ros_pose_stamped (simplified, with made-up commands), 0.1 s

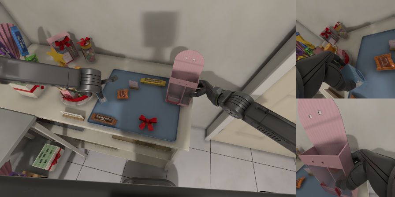R 510 -151 135, 17 81 -56, 97 -24 -5, 42, tips 13 11 105, 19 66 105, 4 66 106, -10 66 102, -23 61 92. L 487 241 122, 1 -3 -100, -80 -60 1, 27, tips 13 -11 105, 13 -64 105, 5 -37 54, -8 -33 49, -18 -34 44. Base. Head 3 56. Camera 124 4 630, 56 3 -83, 6 -100 0
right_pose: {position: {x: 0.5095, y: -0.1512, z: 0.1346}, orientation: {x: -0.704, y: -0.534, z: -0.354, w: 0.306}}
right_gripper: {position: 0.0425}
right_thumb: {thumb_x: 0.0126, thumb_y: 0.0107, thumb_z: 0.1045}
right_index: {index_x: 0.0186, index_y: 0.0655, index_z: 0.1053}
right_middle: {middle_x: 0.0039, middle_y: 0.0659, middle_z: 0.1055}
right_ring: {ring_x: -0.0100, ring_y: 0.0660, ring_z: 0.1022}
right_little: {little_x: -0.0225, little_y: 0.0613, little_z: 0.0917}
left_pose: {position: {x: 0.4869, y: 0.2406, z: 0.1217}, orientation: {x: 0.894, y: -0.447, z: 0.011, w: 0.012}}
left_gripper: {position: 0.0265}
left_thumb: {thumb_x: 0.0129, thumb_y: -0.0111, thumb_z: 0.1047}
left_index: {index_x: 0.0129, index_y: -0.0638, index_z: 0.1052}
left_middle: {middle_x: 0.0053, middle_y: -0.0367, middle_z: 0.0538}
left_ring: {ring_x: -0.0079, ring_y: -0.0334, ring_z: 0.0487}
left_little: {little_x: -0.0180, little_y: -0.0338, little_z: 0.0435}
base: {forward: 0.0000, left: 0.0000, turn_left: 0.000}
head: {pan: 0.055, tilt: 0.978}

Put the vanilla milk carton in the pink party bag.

right_pose: {position: {x: 0.5096, y: -0.1513, z: 0.1344}, orientation: {x: -0.704, y: -0.534, z: -0.354, w: 0.306}}
right_gripper: {position: 0.0274}
right_thumb: {thumb_x: 0.0146, thumb_y: 0.0419, thumb_z: 0.0964}
right_index: {index_x: 0.0178, index_y: 0.0478, index_z: 0.1013}
right_middle: {middle_x: 0.0040, middle_y: 0.0558, middle_z: 0.1033}
right_ring: {ring_x: -0.0098, ring_y: 0.0611, ring_z: 0.1013}
right_little: {little_x: -0.0224, little_y: 0.0607, little_z: 0.0917}
left_pose: {position: {x: 0.4949, y: 0.2284, z: 0.1353}, orientation: {x: 0.923, y: -0.379, z: 0.045, w: 0.052}}
left_gripper: {position: 0.0118}
left_thumb: {thumb_x: 0.0137, thumb_y: -0.0226, thumb_z: 0.1035}
left_index: {index_x: 0.0139, index_y: -0.0529, index_z: 0.1034}
left_middle: {middle_x: 0.0053, middle_y: -0.0377, middle_z: 0.0529}
left_ring: {ring_x: -0.0089, ring_y: -0.0344, ring_z: 0.0479}
left_little: {little_x: -0.0177, little_y: -0.0339, little_z: 0.0433}
base: {forward: -0.0002, left: 0.0002, turn_left: 0.000}
